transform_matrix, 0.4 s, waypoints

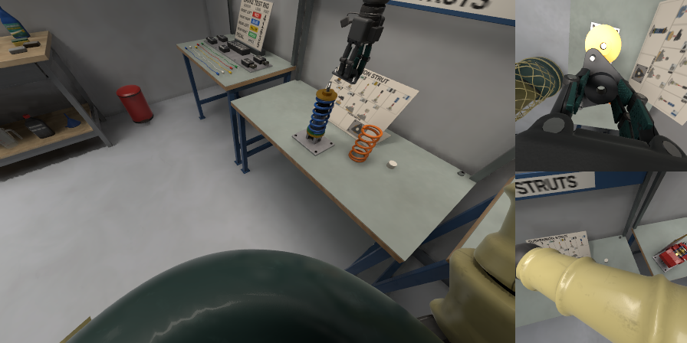R 848 -291 382, -1 -1 -100, 53 -85 0, 49. Base. Camera 127 3 660, 63 4 -77, 6 -100 0
matrix: 0.851 0.525 -0.008 0.848 0.525 -0.851 -0.010 -0.291 -0.012 0.004 -1.000 0.382; gripper: 0.049
base: 0.000 0.000 0.000

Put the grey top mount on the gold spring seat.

matrix: 0.802 0.597 -0.002 0.891 0.597 -0.802 -0.002 -0.249 -0.003 0.001 -1.000 0.372; gripper: 0.038
